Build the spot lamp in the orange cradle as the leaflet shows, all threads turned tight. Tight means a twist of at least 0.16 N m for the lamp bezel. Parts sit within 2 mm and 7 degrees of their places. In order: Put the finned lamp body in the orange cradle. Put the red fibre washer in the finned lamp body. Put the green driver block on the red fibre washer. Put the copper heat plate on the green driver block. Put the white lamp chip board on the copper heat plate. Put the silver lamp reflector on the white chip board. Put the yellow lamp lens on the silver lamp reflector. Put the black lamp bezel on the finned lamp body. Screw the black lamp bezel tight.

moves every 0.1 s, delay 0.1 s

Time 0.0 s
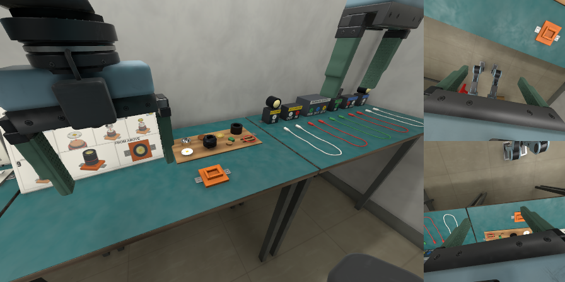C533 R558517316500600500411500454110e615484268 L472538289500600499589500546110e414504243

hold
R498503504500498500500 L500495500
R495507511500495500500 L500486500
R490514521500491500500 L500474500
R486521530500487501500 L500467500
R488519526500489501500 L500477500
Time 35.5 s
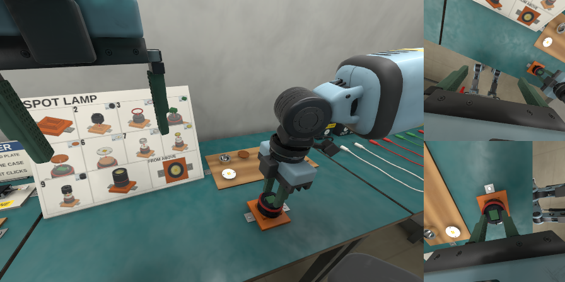C533 R538578313500600500527500404040e611504297 L472526289500600499589500547110e418505246

R497485529
R496493540
R495502547
R495506549
R495506549
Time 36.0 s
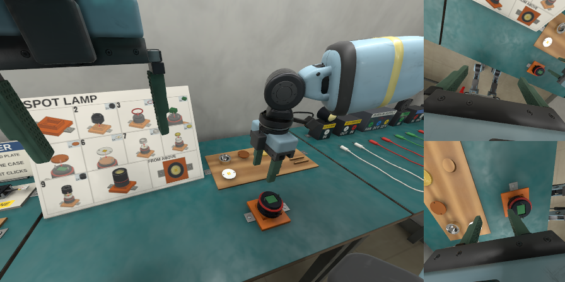C533 R537575332500600499527499404057e606503300 L472526289500600499589500547110e418505246

R495506549
R495506549
R495506549
R495507548
R496514543
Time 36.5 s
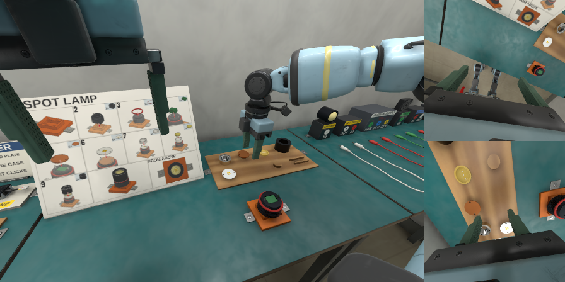C533 R534578359500600499527499404057e593506310 L472526289500600499589500547110e418505246

R497521536
R498521522
R498517509e499516507
R499509502
hold
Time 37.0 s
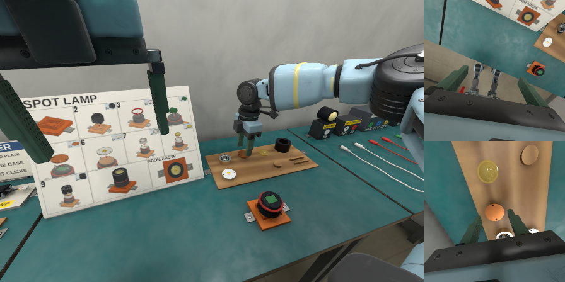C533 R533587372500600499527499404057e584514317 L472526289500600499589500546110e418505246

R500500500501500500500
hold
hold
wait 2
R500504499
R500508499
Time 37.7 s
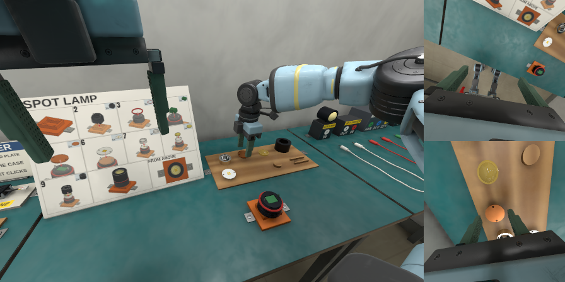C533 R533587372500600500527500404057e585515317 L472526289500600499589500547110e418505246

R500509499
R500508500
R501505500
hold
hold
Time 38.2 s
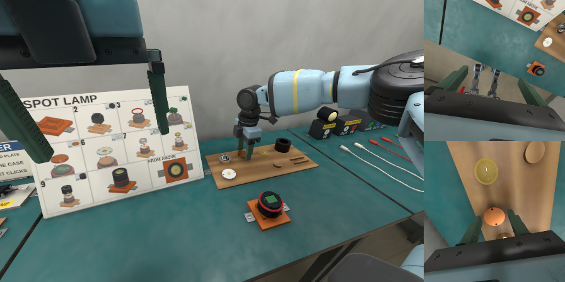C533 R533591371500600500527500404057e585517318 L472526289500600499589500547110e418505246

R500500500500500501485
hold
R500500500500500500500
R499500500500500500496
hold
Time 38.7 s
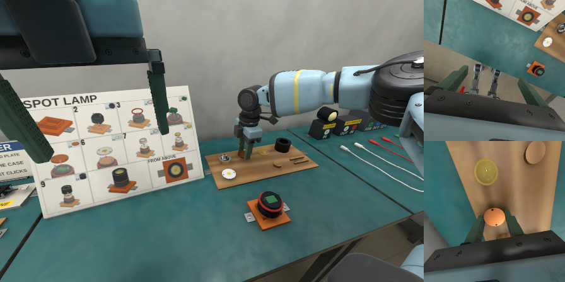C533 R533591371500600500527500404044e586517318 L472526289500600499589500547110e418505246

hold
hold
hold
R500491500
R501480497
R502471486
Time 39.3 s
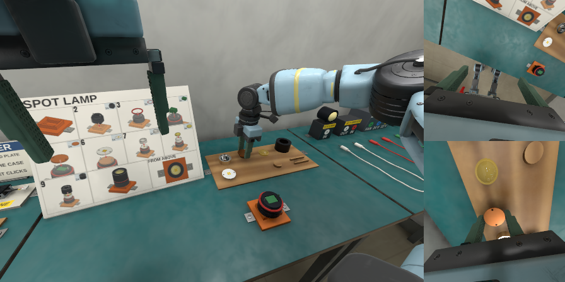C533 R533589371500600500527500404044e586516317 L472526289500600499589500547110e418505246

R503469472
R504477458
R505488448
R506493444499500499500
R506494444
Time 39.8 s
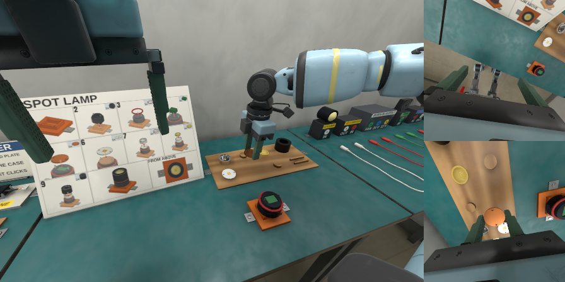C533 R535577351499600501527501404044e597509310 L472526289500600499589500547110e418505246

R506494444
R506494444
R506495445
R506497449
R504504463
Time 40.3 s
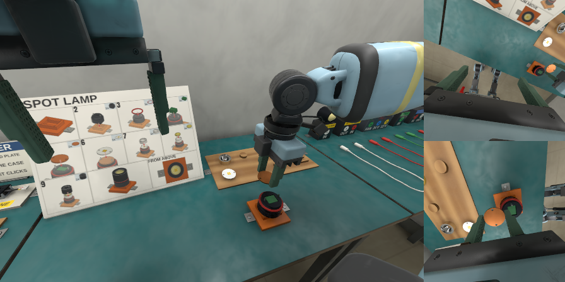C533 R538574321500600501527501404044e610507300 L472526289500600499589500547110e418505246

R502510479
R500508492
R500503498
hold
hold
hold
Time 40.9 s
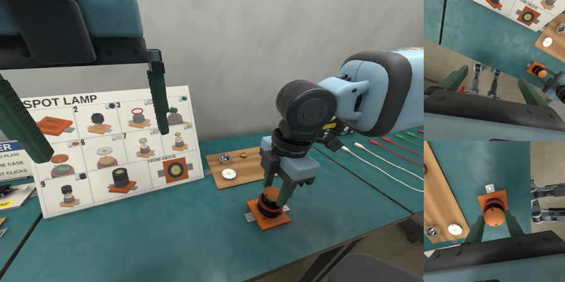C533 R539576313500600500527500404044e613507298 L472526289500600499589500547110e418505246

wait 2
R500503500
R500505500
R500506500
R500506500
R500506500
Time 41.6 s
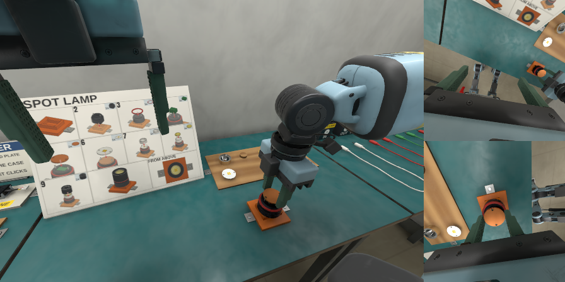C533 R539579313500600500527500404044e613508299 L472526289500600499589500547110e418505246

R500505500
R500503500
hold
hold
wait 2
R500500500500500500510
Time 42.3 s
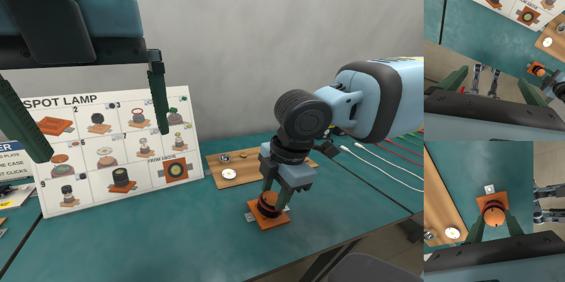C533 R539580313500600500527500404044e613508299 L472526289500600499589500547110e418505246

R500500500500500500509
hold
hold
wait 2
R500492500500500500504
R498485503
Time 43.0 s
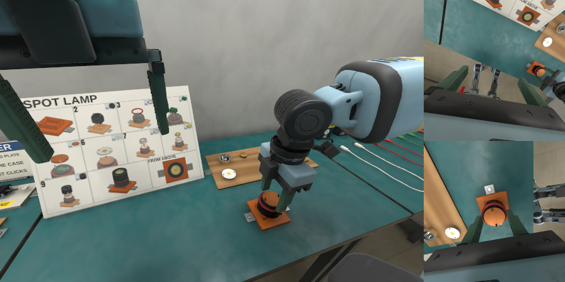C533 R539580313500600500527500404053e613508299 L472526289500600499589500547110e418505246

R490484514
R482488526
R475497535
R472505539
R472509541
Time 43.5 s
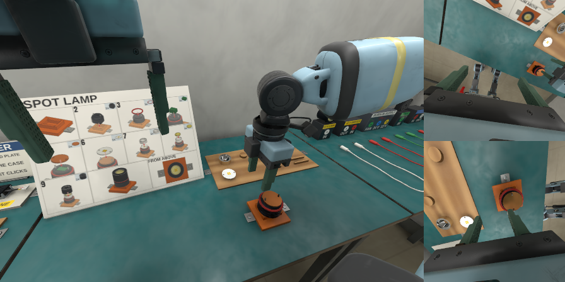C533 R530575325500600500527500404057e604503302 L472526289500600499589500547110e418505246

R472511540
R474517536
R479523530e476520520
R488523518e488522516
R496520507
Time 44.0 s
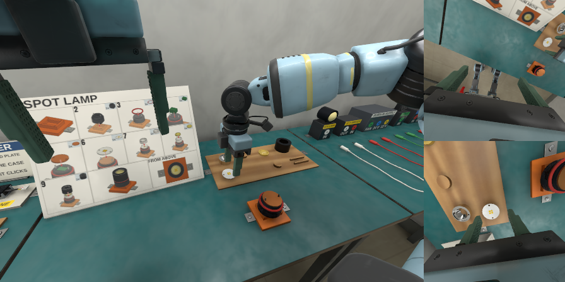C533 R517584344501600499527499404057e586507313 L472526289500600499589500547110e419505246

R499510502
hold
hold
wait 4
R500504500
R499508500
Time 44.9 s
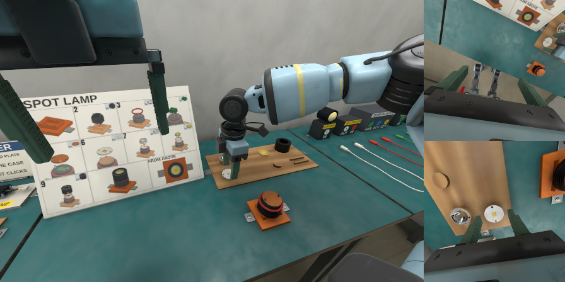C533 R517588345500600500527500404057e584510315 L472526289500600499589500547110e418505246

R499509500
R500508500
R500505500
hold
hold
